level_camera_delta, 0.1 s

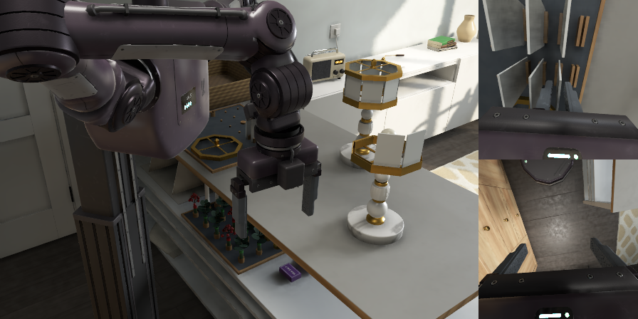R 53 433 607, 0 100 0, 88 0 47, 110. L 86 769 1670, 0 100 0, 56 0 -83, 20. Base. Camera 1594, 0 48 88, 100 1 0

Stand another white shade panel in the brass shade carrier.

R500500500 L500500500500500500480 B500500500
